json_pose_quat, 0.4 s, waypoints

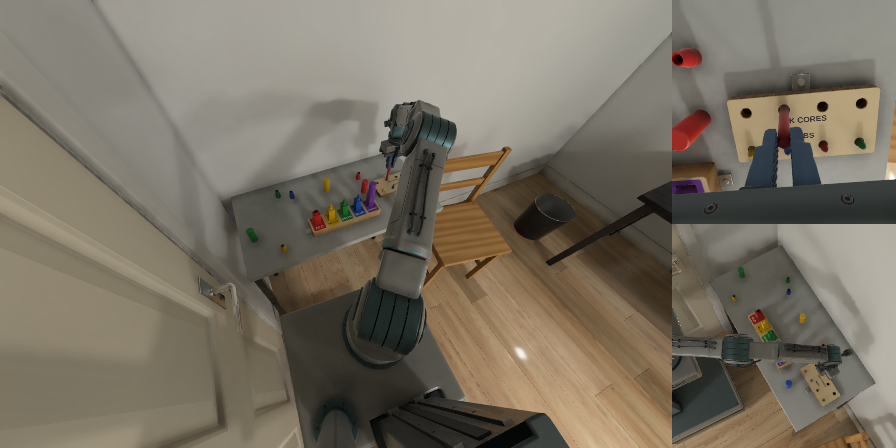R 645 -345 105, 0 0 -100, 7 -100 0, 11. Base. Head -19 55. Camera -9 127 774, 54 -18 -82, -32 -95 0
{"arm": {"position": [0.645, -0.345, 0.105], "rotation": [0.000, -0.999, -0.034, 0.002], "gripper": 0.011}, "base": [0.000, 0.000, 0.000], "head": [-0.330, 0.966]}

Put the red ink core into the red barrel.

{"arm": {"position": [0.643, -0.339, 0.137], "gripper": 0.009}}
